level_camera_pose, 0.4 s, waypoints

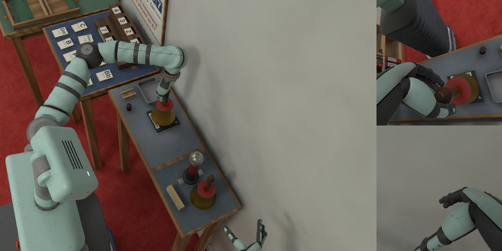R 283 1045 306, -15 31 94, 98 -6 17, 81, tips 13 -10 103, 18 89 104, 3 90 105. L 64 1211 869, 24 89 40, 45 -46 76, 36, tips 13 -15 105, 18 -64 105, 3 -63 105. Base. Camera 1416, 11 85 51, 99 -12 0
R571761326485531594598494517081t500500500i500500500m500500500 L516803467524589540545454576036t500500500i500500500m500500500 B500500500

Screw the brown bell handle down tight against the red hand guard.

R571761327486531594598494517081 L517803467483589542465455582037t500501500i500501500
